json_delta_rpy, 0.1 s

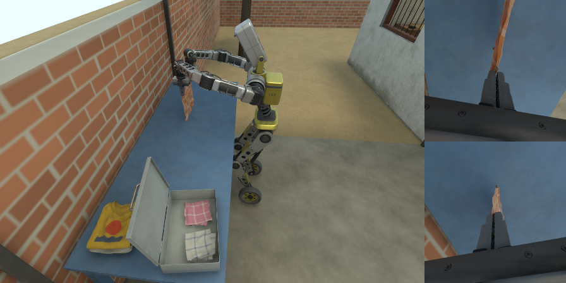R 551 -128 273, 1 0 -100, -100 0 -1, 2. L 550 94 273, 1 0 -100, -100 0 -1, 2. Base. Camera 77 1432 1013, 15 -75 -65, -98 -18 -1

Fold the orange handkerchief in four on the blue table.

{"right": {"position": {"x": 8.3, "y": -8.4, "z": -0.1}, "rotation": {"roll": -0.4, "pitch": -2.0, "yaw": 0.0}, "grip": 0.00}, "left": {"position": {"x": 7.1, "y": -7.6, "z": -0.1}, "rotation": {"roll": 0.3, "pitch": -1.4, "yaw": -0.1}, "grip": 0.00}}
